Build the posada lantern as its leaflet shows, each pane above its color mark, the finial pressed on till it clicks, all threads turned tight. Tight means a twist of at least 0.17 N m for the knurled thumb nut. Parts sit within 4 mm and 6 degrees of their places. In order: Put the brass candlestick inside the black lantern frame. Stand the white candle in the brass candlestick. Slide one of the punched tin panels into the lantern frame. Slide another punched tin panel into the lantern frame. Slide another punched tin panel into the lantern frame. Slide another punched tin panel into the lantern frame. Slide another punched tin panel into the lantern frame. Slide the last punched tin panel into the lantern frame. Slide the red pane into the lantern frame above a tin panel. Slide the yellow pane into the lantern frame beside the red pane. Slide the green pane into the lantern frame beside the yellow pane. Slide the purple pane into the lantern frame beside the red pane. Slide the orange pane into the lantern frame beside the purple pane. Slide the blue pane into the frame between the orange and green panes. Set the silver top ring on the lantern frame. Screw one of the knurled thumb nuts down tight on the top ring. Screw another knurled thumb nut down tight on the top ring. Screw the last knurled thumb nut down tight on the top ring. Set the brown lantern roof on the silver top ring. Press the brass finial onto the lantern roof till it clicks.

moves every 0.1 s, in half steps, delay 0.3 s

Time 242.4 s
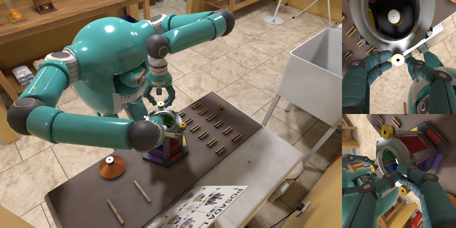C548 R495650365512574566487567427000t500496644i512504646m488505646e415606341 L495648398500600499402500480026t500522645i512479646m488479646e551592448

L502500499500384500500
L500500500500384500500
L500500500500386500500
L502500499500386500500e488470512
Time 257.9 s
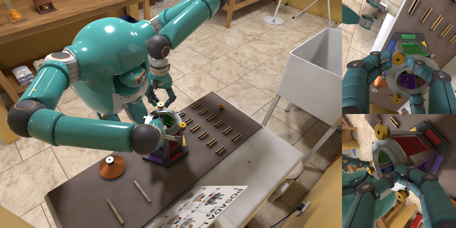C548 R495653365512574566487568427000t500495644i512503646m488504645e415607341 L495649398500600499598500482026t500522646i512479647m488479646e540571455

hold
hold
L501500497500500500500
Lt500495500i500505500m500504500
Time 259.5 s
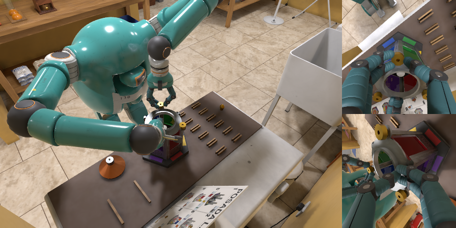C548 R495653365512574566487568427000t500495645i512503646m488504645e415607341 L495649398499600499598501481014t500516645i512484647m488486646e542573454

L500500500500614500500i500512496e512528488
L500500500500614500500
L500500500500616500500
L500500500500616500500e511526491
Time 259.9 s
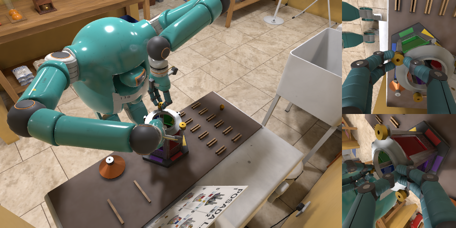C548 R495653365512574566487567427000t500495645i512503646m488504645e415607341 L495649398499600499550500413014t500516645i512484647m488486646e546580451

L500500500500616500500
L500500500500616500500
L499500498500616500500
L501500497500614500500e509526491
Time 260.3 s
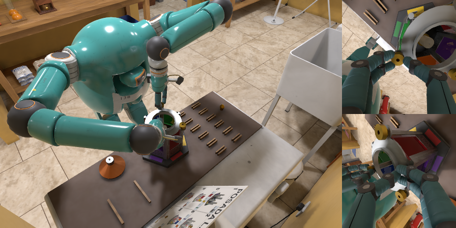C548 R495653365512574566487567427000t500495645i512503646m488504645e415607341 L495649398500600499467499406014t500516645i512484647m488486646e549586449

L502500499500614500500
L502500499500616500500
L501500497500616500500e506522493
L501500497500616500500
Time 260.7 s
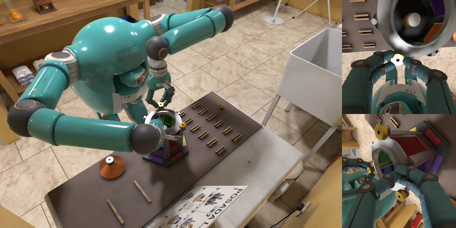C548 R495653365512574566487567427000t500495645i512503646m488504645e415607341 L495650399500600500407500463013t500516645i512484647m488486646e551593447

L501500497500616500500
L501500497500614500500
L501500497500614500500e505520496
L500500496501616502500
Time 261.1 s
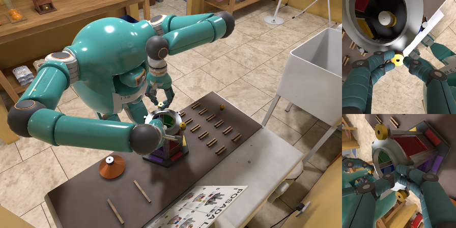C548 R495653365512574566487567427000t500495644i512503646m488504645e415607341 L495650399500600499412501547013t500516645i512485647m488486646e552599446

L498500496500616500500
L498500496500616500500
L498500496500616500500e501520493
L498500496501608502500
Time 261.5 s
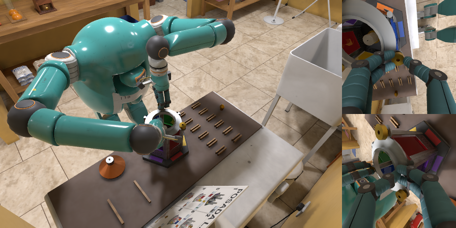C548 R495653365512574566487567427000t500495644i512503646m488504645e415607341 L495650399500600500477500597013t500516645i512485647m488486646e553604444

L498500496500568500500
L497500499500526500500
L497500499
hold
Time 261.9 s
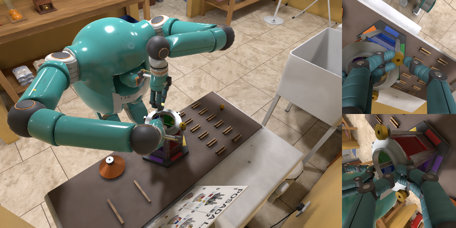C548 R495653365512574566487568427000t500495644i512503646m488504645e415607341 L496650399500600500554501584013t500516645i512485647m488486646e553608443

Lt500490496i500508497m500506497
L497500499498496501500t500497499i500503499m500502499
L497498499498492501500t500501500i500499500m500499500
L499498498500482500500t500502500i500498500m500498500
